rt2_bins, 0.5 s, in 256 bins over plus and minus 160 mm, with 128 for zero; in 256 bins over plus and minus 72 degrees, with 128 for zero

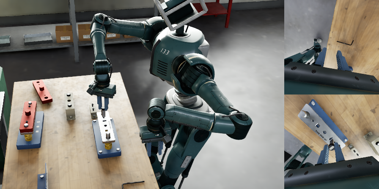R 413 73 161, 0 -1 -100, 81 -59 0, 19. L 297 429 168, 0 -1 -100, 99 -11 0, 32. Base. Camera 703 1416 1154, -28 -78 -56, -95 32 2

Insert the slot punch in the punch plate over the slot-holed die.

0 127 130 122 127 128 127 255 128 128 128 128 128 128 182 128 128 128
